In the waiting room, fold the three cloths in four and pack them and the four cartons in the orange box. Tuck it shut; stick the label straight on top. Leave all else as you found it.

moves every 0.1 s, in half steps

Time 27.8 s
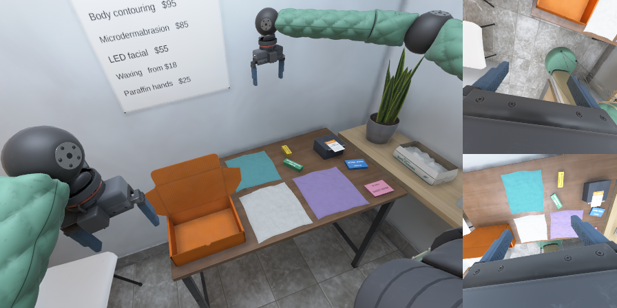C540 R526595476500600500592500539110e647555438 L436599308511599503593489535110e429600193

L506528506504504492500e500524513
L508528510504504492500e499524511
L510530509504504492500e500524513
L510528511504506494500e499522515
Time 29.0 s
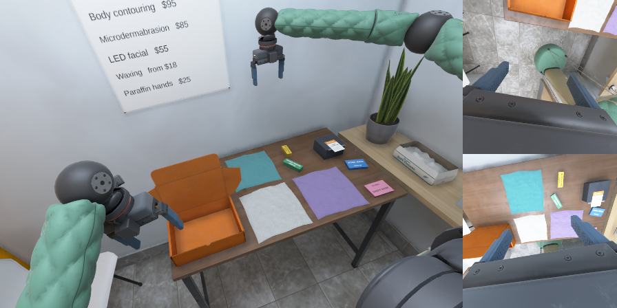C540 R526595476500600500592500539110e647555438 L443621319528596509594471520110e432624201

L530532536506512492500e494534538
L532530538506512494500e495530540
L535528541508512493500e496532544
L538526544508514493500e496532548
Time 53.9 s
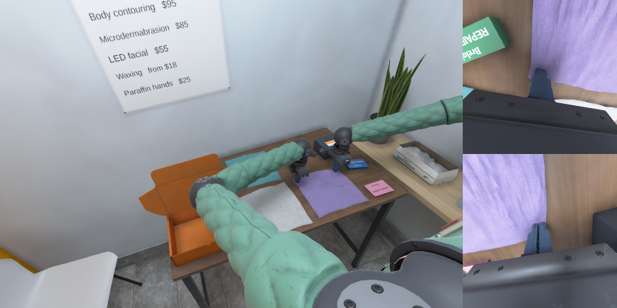C540 R609716455500600500476500597002e714604410 L558715440500600500524500403000e465633358

R501502496
L497504499
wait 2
L499502496
R501504497
hold
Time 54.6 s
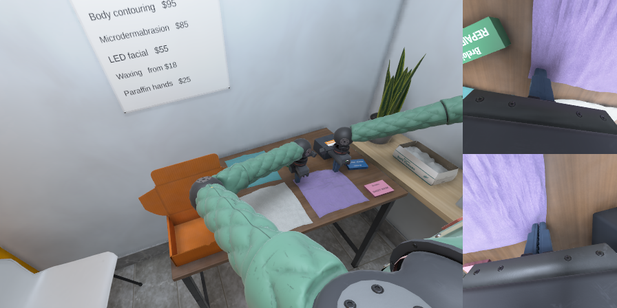C540 R609716455500600500476500597002e714604410 L558715441500600500524500403000e465633358

R501502496
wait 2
L499494496
L497492497500500500508
L497488499
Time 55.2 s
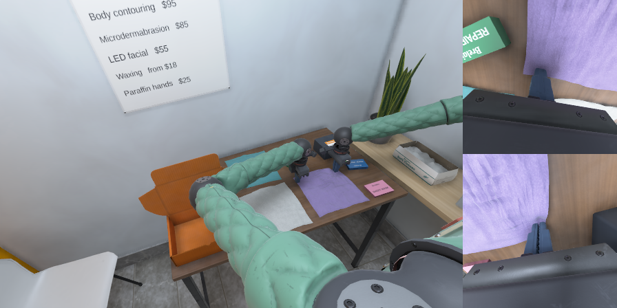C540 R609716455500600500476500597002e714604410 L558715440500600500524500403000e465633358

L499486496500500500529
L501488489
L500494483500500500520
L500498483
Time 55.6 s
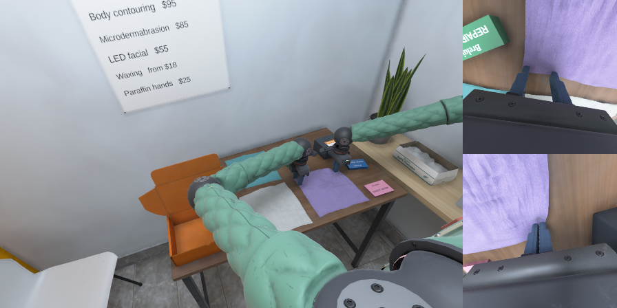C540 R609716455500600500476500597002e714604410 L558713439500600500524500403047e464633357

L500500487
L501502491
L501504496
L501504497
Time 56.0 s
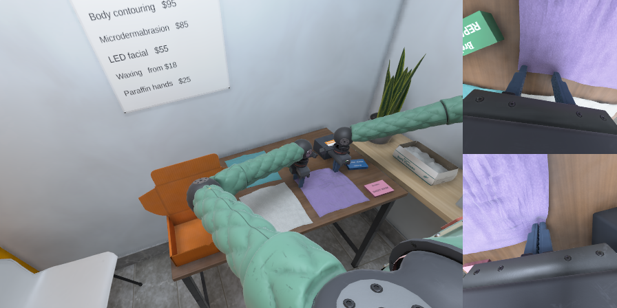C540 R609716455500600500476500597002e714604410 L558714437500600500524500403047e463633356

hold
hold
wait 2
L499502496
L499504496
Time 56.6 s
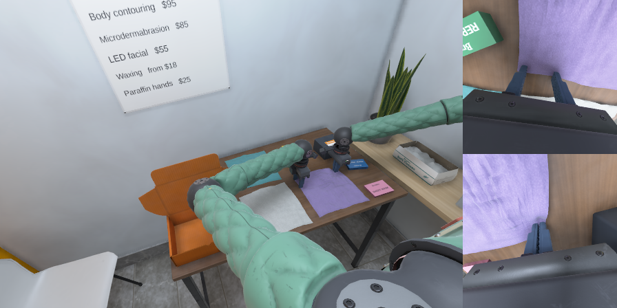C540 R609716455500600500476500597002e714604410 L558715437500600500524500403047e464634356

L499506498
L499506498
hold
hold
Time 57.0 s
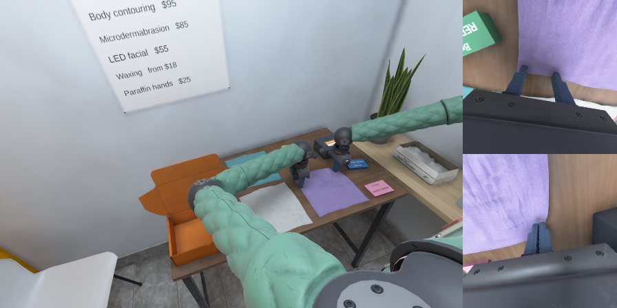C540 R609716455500600500476500597002e714604410 L558715437500600500524500403047e464634356

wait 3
L499504496500498500492
hold
L499504496500500500494
L498504494
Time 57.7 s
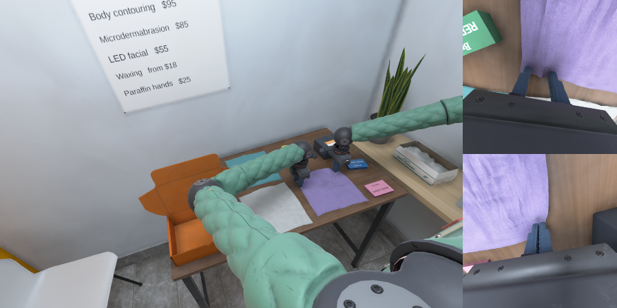C540 R609716455500600500476500597002e714604410 L558715437500600500525500403034e464634356

L500504494500500500493
L500504494
L500504494498500501495
hold
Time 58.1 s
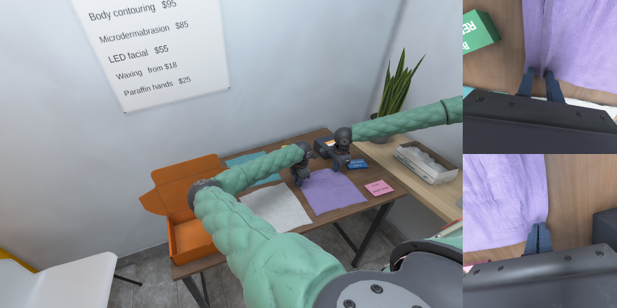C540 R609716455500600500476500597002e714604410 L558715437500600500525500403023e464634356

L500504494500500500493
hold
L500504494500500500494
L500504494
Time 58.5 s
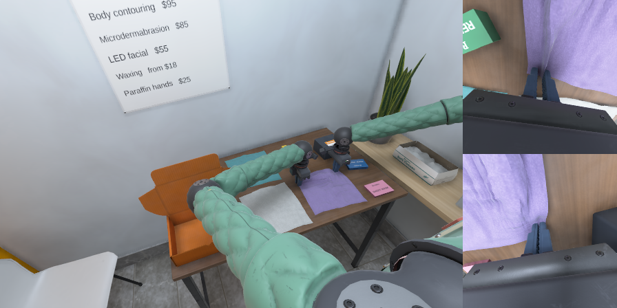C540 R609716455500600500476500597002e714604410 L558715437500600500525500403011e463634356

L499506492498500501497
hold
L500504494
L500504494
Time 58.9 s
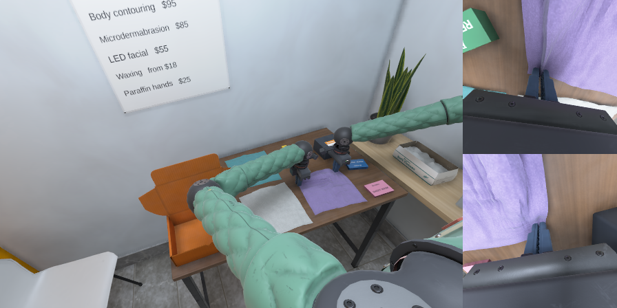C540 R609716455500600500476500597002e714604410 L558715436500600500525500403006e463634356

L500504494500502500495
L500504494
L500506494500500500500
hold
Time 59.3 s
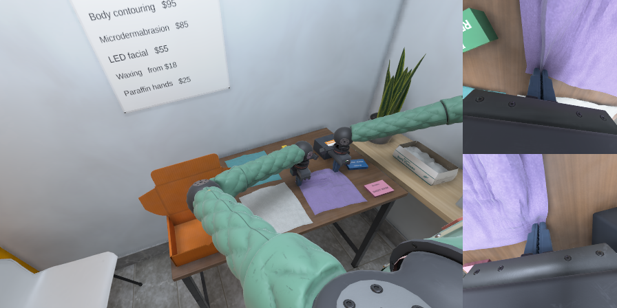C540 R609716455500600500476500597002e714604410 L558715436500600500525500403002e463634356

L501504496
hold
L499504496
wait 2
R501496496503500501500 L499500496503500501500
R501488496506500500500 L501492496504500501500
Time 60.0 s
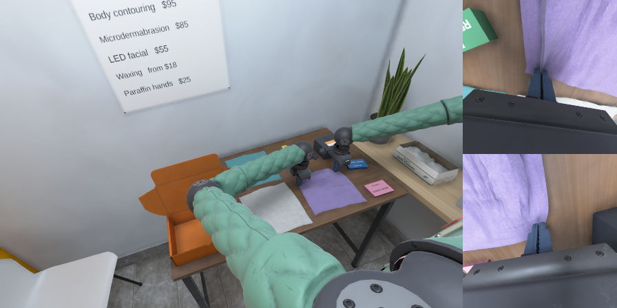C540 R610716454499600501476499597002e714604410 L558715436500600501525501403002e463634356

R500474494509498501500 L500482494507500502500
R499464492511498502500 L500472494510500503500
R502458487514500504500 L501468491512502504500
R503458484514500504500 L501468489514502504500
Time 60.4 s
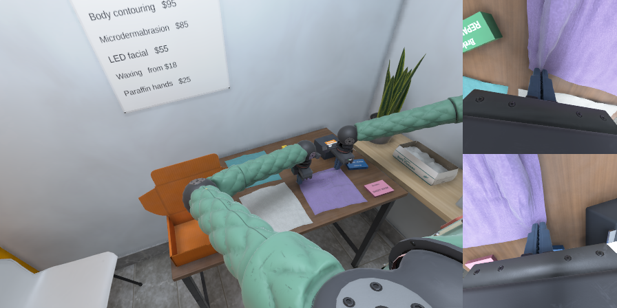C540 R610709453498600509475490596002e718602408 L559710435498600508524509403002e461632355

R504460482514500504500 L501472485514500504500
R504462480514500504500 L503474484514500504500
R507466477515500506500 L504476482514500504500
R505468473515500506500 L504476480516500503500
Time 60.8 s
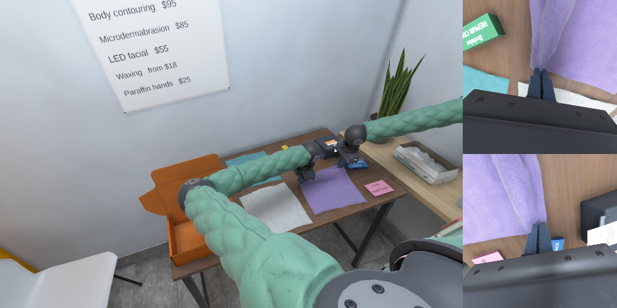C540 R611702449495598520476480595002e724599404 L559705432495598519524519405002e457631354

R508470468514500504500 L505476477516500503500
R507472466514500504500 L505478477514500504500
R509476465514500504500 L506482475515500506500
R508480463514500504500e513492489 L506484475515500506500
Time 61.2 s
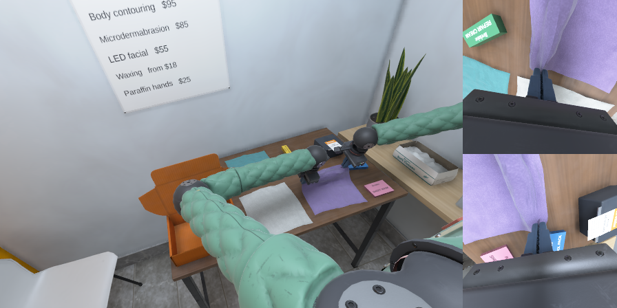C540 R613697442492595529476470592002e730598399 L560702427492595529523530407002e454630352

R508484461514500504500e515496488 L505488473514500504500e497498499
R508486461514500504500 L505490473514500504500
R510490461514500504500 L507492470514500504500
R512492460514500504500 L507494470514500504500
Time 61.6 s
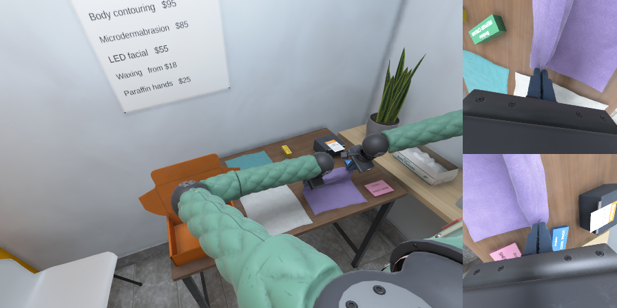C540 R615694435490592539477460589002e735597395 L562700421490592538522540411002e453630351

R508496463514500504500 L505496473514500504500
R507498464511500502500 L504496475511500502500
R505500473509500501500 L504498480509500501500
R504500482507500502500 L502500487507500502500
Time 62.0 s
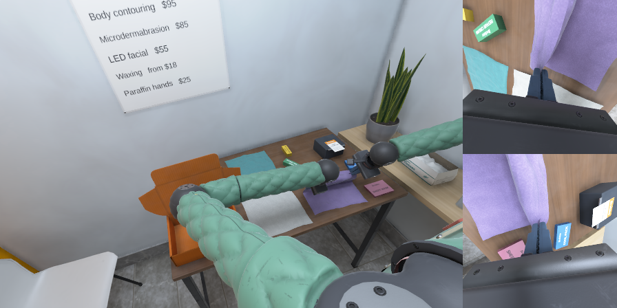C540 R616695429488588545478453585002e738598391 L563700417489589545522547414002e452632349

R502500489 L501500491
hold
hold
hold
